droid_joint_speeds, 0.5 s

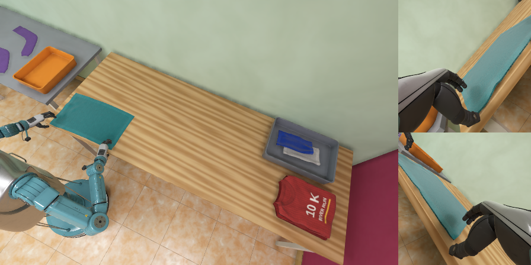R joints -8 58 -13 134 13 -35 38, 432 -237 43, 39 16 -91, 84 34 42, 65, tips 15 7 125, 21 87 125, 4 87 125. L joints -1 49 -26 139 -7 -55 48, 431 216 43, 42 -3 -91, -89 20 -41, 65, tips 15 -7 124, 21 -87 125, 4 -87 125. Torso joints 262. Base. Camera 206 -881 1296, 43 12 -90, 41 -91 8

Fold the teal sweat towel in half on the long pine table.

[0.32, 0.07, -0.18, 0.10, 0.28, -0.38, -0.06, 0.32, 0.000, 0.000, 0.000, 0.000, 0.000, 0.000, 0.000, 0.000, 0.000, 0.18, 0.19, 0.04, 0.05, 0.50, -0.16, -0.04, 0.32, 0.000, 0.000, 0.000, 0.000, 0.000, 0.000, 0.000, 0.000, 0.000, 0.000, 0.000, 0.000, 0.000]
